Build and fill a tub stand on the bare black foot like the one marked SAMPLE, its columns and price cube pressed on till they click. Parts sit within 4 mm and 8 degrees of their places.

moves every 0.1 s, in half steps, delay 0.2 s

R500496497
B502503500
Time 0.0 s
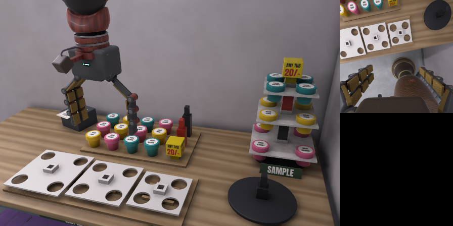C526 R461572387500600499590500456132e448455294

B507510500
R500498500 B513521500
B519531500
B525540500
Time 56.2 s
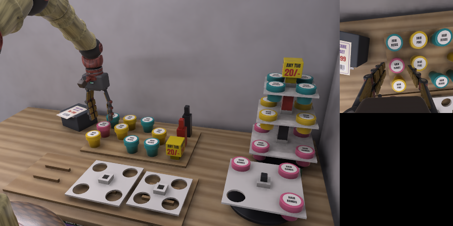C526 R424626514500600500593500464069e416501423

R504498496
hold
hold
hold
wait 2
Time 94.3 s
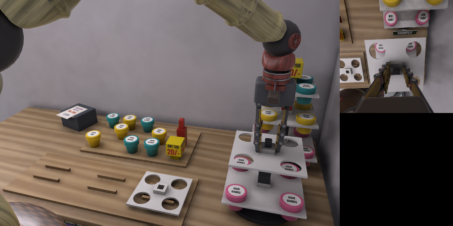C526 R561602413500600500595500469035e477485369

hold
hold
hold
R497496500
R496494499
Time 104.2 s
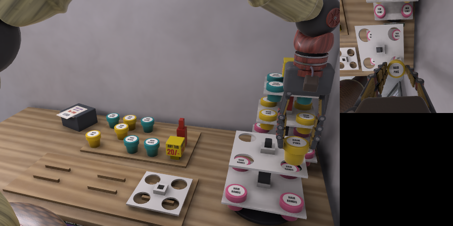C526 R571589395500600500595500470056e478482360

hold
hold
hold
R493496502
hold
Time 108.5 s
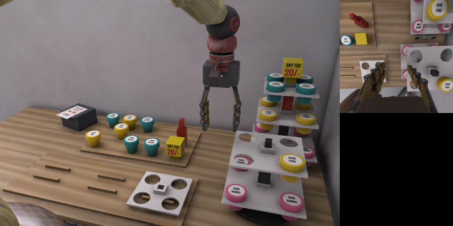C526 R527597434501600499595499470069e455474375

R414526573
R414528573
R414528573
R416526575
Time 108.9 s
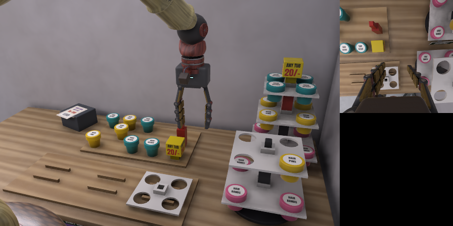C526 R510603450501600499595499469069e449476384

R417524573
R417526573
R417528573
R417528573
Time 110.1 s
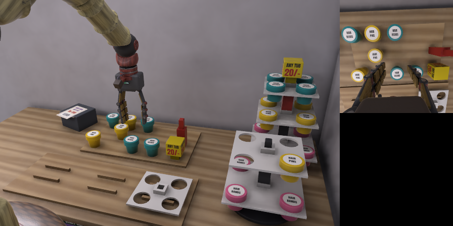C526 R456622497501600499595499469069e430493414

R459512535
R475506521
R489500509
hold
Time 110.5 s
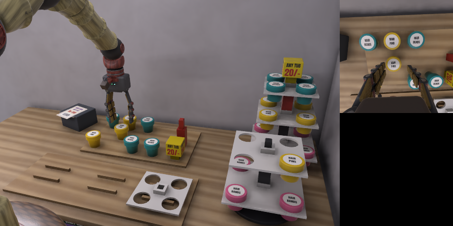C526 R445626507501600499595499469069e426499420

R503496497501500501500
hold
hold
R500496497
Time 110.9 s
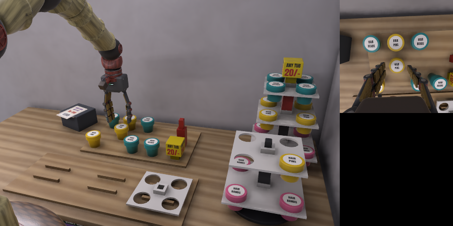C526 R444626508500600500595500469069e426499420

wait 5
R504496496
hold
hold
R501496496
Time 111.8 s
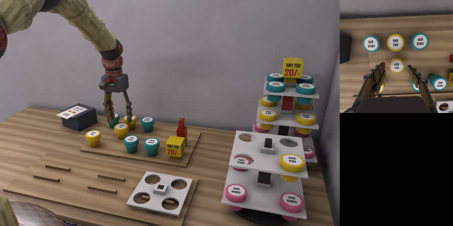C526 R444626508500600500595500469069e426499420

hold
hold
R500506497
R500516497
R501526496
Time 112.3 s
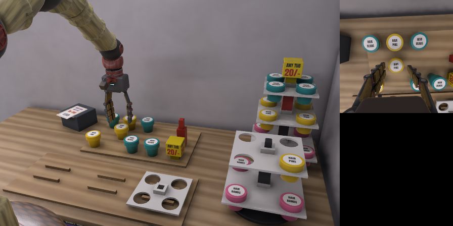C526 R445627508500600500595500469069e426499420

R501528499
R501522496
R500514497500500500486
R501506496
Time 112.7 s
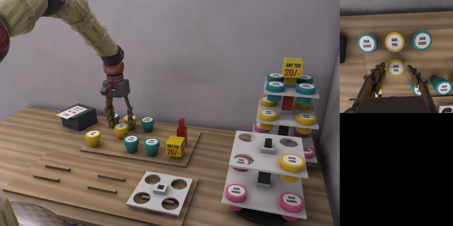C526 R445633508500600500595500469069e427502422

R500502497
hold
hold
hold
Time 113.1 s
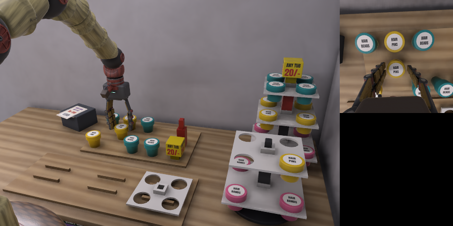C526 R445634508500600499595500469062e427503422

R503496497501500501496
hold
hold
hold
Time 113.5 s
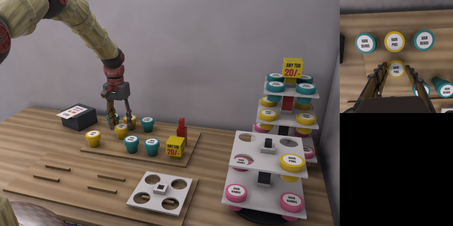C526 R445634508500600500595500469056e427503422

R500480497
R501460496
R507428493
R515408484
R532400472
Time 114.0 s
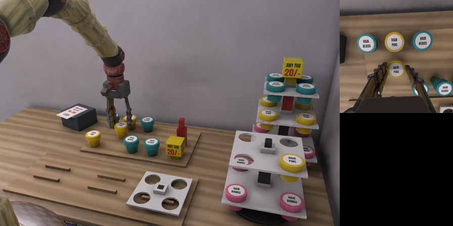C526 R445629507500600500595500469056e427499420

R548408460
R564418453
R572430447
R579442443499500499500
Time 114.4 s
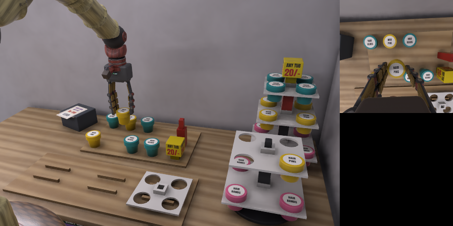C526 R452610502500600501595501469056e429487410

R580452438
R584460437
R587464434
R587470434
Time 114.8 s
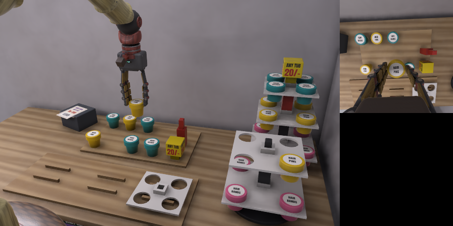C526 R469599490500600501595500469056e435480400

R587474434
R589478432
R589480432
R589484432
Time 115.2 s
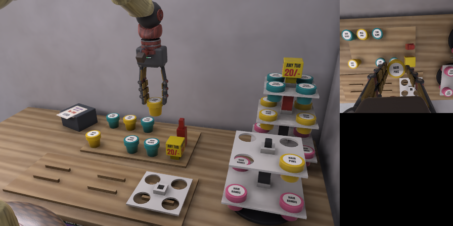C526 R487594477500600500595501469056e442477392

R589488432
R590488434
R590490434
R589492432
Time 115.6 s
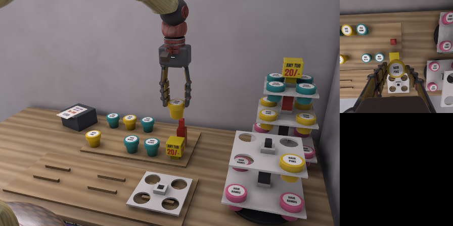C526 R506591464499600501595501469056e449476386

R589494432
R587492434
R587492434
R586492435499498499500
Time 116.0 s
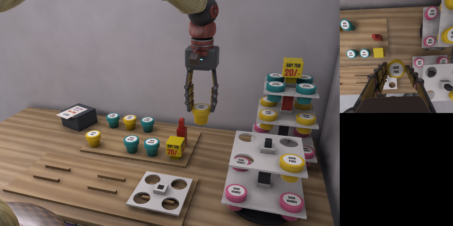C526 R525590450499600501595501469056e458477381

R584494437
R573494443
R558494453
R539492468
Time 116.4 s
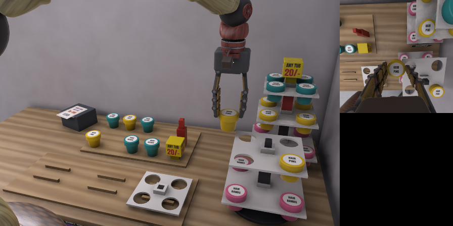C526 R544589437499600500595501470056e467480377

R523494481
R510496490
hold
hold
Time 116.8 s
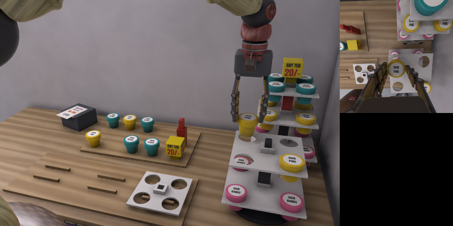C526 R552589431499600500595501470056e470482375

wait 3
R494496500
R493496502
hold
hold
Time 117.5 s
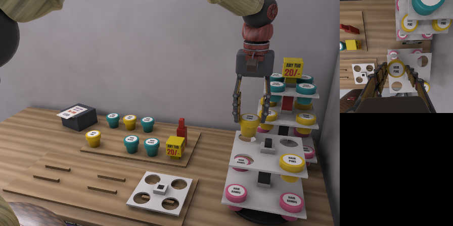C526 R552589431500600500595500470056e470481375

hold
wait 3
R496506499
R496518499
R497530500
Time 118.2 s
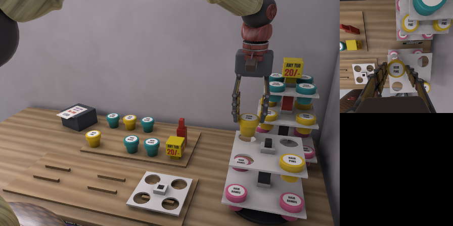C526 R552589431500600500595500470056e470482375

R497532500
R497532500
R497528497
R497522497
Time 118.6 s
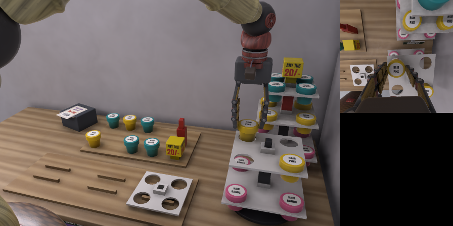C526 R552596431500600500595500470056e472484377

R496514499501500499512
R496504499
R496498499
hold
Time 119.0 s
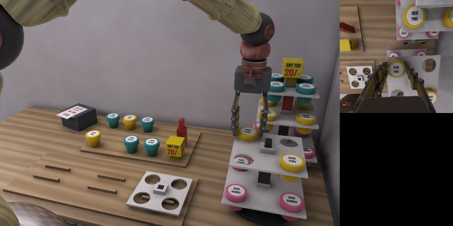C526 R552601431500600500595500470056e472485377

hold
hold
hold
hold
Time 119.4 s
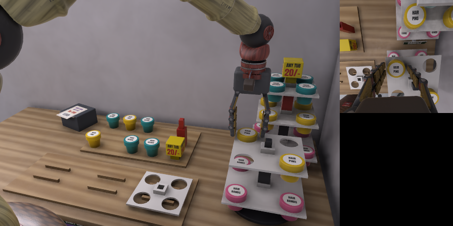C526 R552601431500600500595500470069e472485377

R497480497
R494464500
R485456505
R466464512
R443478526
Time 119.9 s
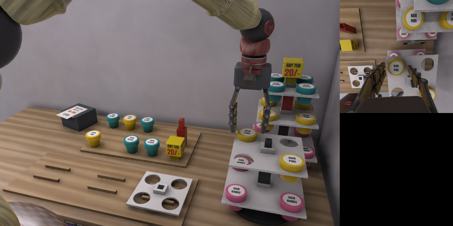C526 R551596431500600501595500470069e470483376

R419492539
R402506545
R399510545
R399514545
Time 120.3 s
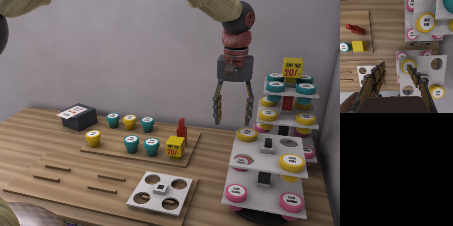C526 R536594439501600500595500470069e462478378

R402516545
R402520545
R402520545
R401522547
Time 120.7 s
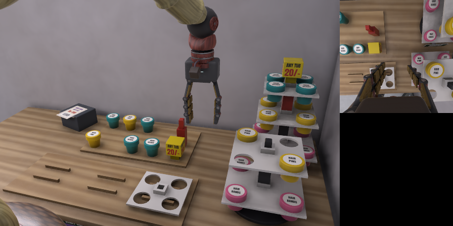C526 R516598448501600500595499470069e452476381

R402522545
R401524544
R404522544
R404522544
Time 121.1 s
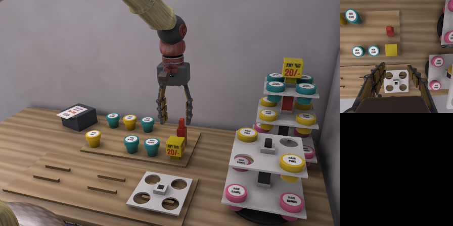C526 R495604458501600500595499470069e444475385

R405524545
R405524545501502501500
R404526544
R404524544
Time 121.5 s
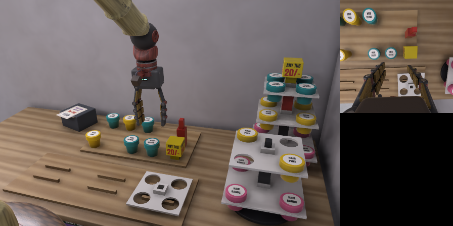C526 R475609468501600500595499469069e436477391

R405526542
R406526544
R406526544
R408524545
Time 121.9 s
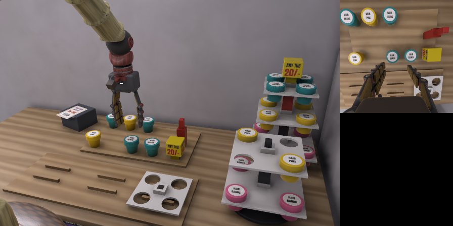C526 R454615477501600500595499469069e428480398

R406526544
R408526542
R409524541
R419520536
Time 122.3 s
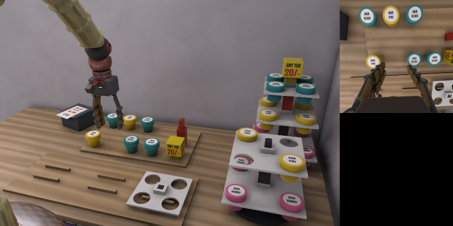C526 R434621487501600500595499469069e420484406

R434516529
R455510518
R472504512
R487500505
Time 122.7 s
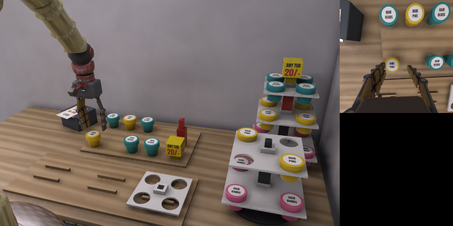C526 R420626494501600500595499469069e414489411

hold
hold
hold
hold
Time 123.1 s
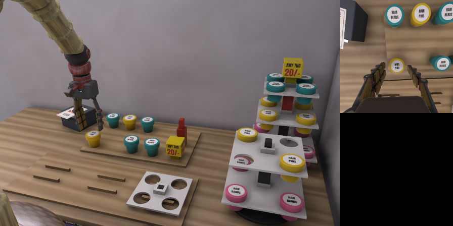C526 R418626495501600500595499469069e413490412

hold
R504496496
hold
R504496496
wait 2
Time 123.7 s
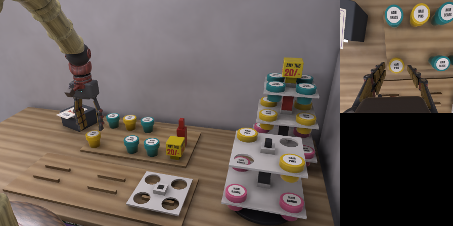C526 R419626494501600500595500469069e413489412

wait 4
R503508497
R503518497
R501528496
R501526499
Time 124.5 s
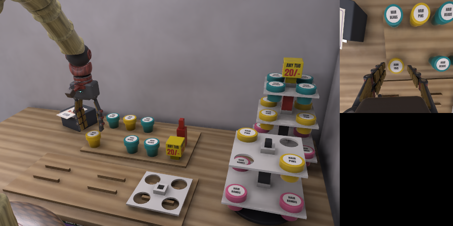C526 R419629494501600500595499469069e413491413

R500522497
R500512497501500501486
R500504497
R501500499500500500500
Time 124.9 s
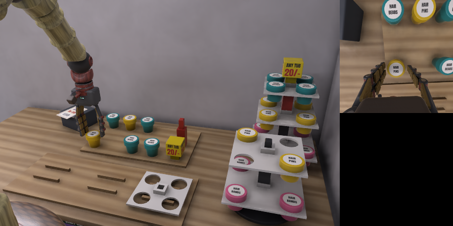C526 R419634494500600500595500469069e414493415

R501498499
hold
hold
R501496496500500500496
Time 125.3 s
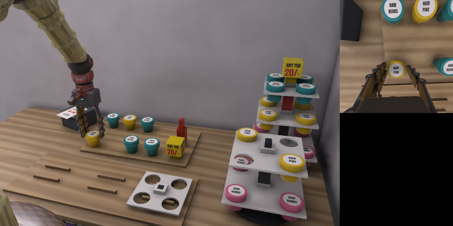C526 R419634495500600500595500469057e414494415

hold
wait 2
R500478497
R504458496
R522436488
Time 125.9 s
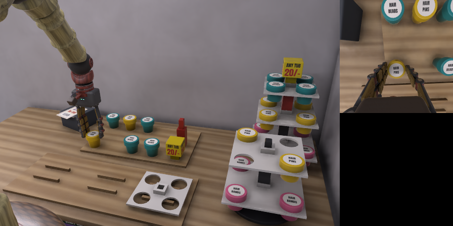C526 R419634494500600500595500469057e414493415

R546430475
R571432465
R586440458
R593450453
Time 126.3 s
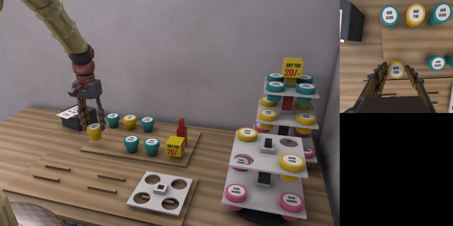C526 R425622492500600500595500469057e417485407

R596454453
R598460452
R599460453
R600464452
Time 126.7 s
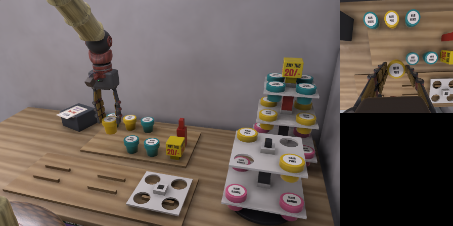C526 R445612483500600500595500469057e425479398

R600464452
R599466450
R600464452
R600464452
